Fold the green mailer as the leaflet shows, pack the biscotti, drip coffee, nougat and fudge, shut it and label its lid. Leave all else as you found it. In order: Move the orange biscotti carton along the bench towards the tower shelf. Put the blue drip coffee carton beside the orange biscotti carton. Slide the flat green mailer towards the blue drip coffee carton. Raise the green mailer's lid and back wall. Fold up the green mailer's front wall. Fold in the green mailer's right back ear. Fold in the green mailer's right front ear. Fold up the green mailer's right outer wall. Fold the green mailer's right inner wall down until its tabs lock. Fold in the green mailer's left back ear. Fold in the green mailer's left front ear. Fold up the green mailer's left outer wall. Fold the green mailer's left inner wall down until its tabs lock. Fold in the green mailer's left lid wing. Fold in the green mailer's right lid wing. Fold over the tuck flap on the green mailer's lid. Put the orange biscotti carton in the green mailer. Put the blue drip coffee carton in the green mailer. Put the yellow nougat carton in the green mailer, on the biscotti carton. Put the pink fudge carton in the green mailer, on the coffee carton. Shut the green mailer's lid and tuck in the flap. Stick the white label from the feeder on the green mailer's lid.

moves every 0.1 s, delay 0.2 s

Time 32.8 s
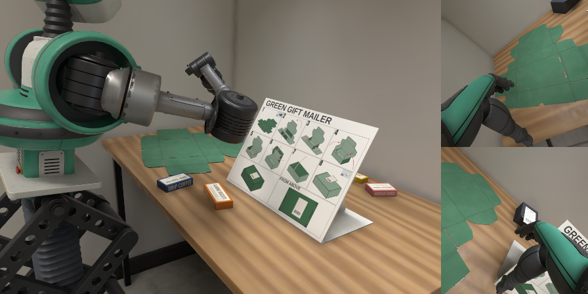C519 R505573535500600500581500559096t515488623i521606624m504606625r487607622l472604602e507545439 L408565584500600499420499440096t515512623i521394624m504394625r487393622l472396602e331571543

hold
B496500500
B484502500
B468504500
B453505500
B443506500
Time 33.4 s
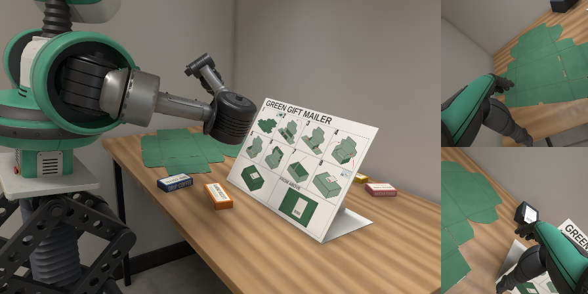C519 R503574534499600499581501559096t515488623i521606624m504606625r487607622l472604602e505545438 L406565583499600499420499440096t515512623i521394624m504394625r487393622l472396602e329571542

B439506501
B441506501
B447505500
B458505500
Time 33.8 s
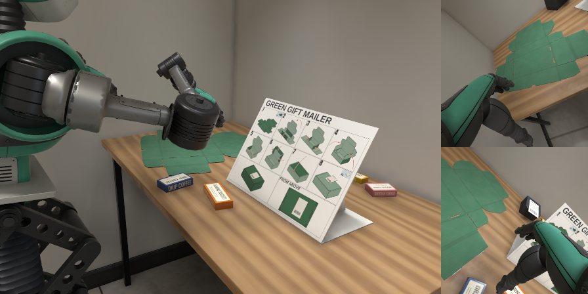C519 R481572521500600500580500559096t515488623i521606624m504606625r487607622l472604602e486545427 L384564570500600499420500439096t515512623i521394624m504394625r487393622l472396602e311571531

R502501501 B473503500
B489501500
hold
L505501502
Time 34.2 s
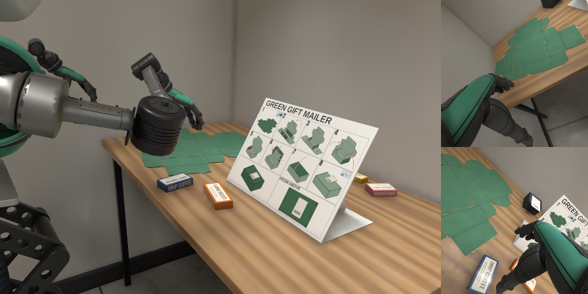C519 R467572513501600500580499559096t515488623i521606624m504606625r487607622l472604602e471545418 L370564562501600500420500439096t515512623i521394624m504394625r487393622l472396602e295571521

hold
hold
hold
hold
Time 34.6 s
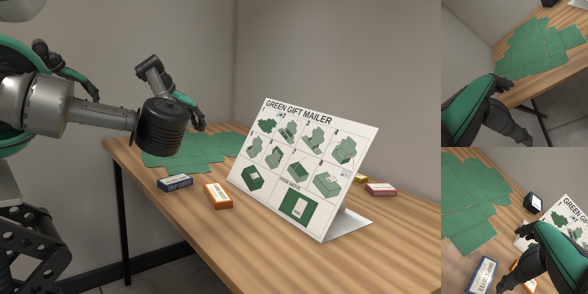C519 R470573514500600500581500559096t515488623i521606624m504606625r487607622l472604602e471545418 L372565563500600499420499439096t515512623i521394624m504394625r487393622l472396602e295571521

hold
hold
hold
hold
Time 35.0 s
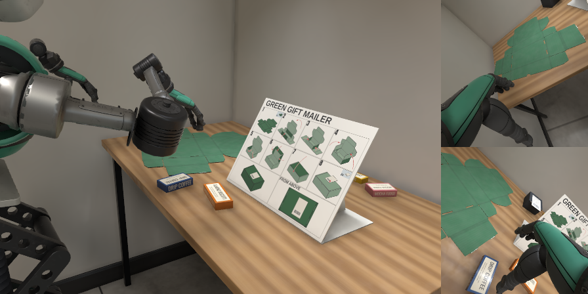C519 R469573513500600500581500559096t515488623i521606624m504606625r487607622l472604602e471545418 L372565563500600499420499439096t515512623i521394624m504394625r487393622l472396602e295571521

R499499500
R497500502502500501500
R493501505504501504500e500500500
R488502509507501507500e501499499
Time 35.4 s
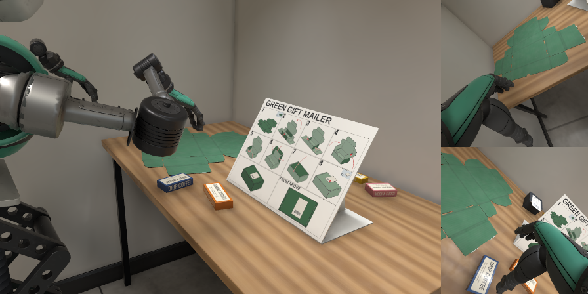C519 R469572514500600500581500559096t515488623i521606624m504606625r487607622l472604602e471545418 L372565562500600499420499439096t515512623i521394624m504394625r487393622l472396602e295571521

R483502512509501509500e501498500
R477501515511502512500e500499499
R471500517513503516500e500499499
R465500519515504520500e500499499
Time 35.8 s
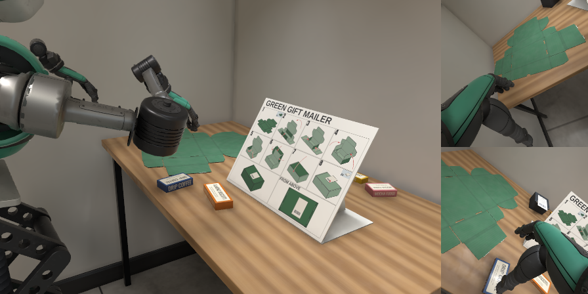C519 R463573518490599510581502558096t515488623i521606624m504606625r487607622l472604602e471544418 L372565563500600499420499439096t515512623i521394624m504394625r487393622l472396602e295571521

R460499519516505525500e501499498
R455495519516506529500e501499498
R452491517515508534500e501499498
R448488515514509538500e501499498
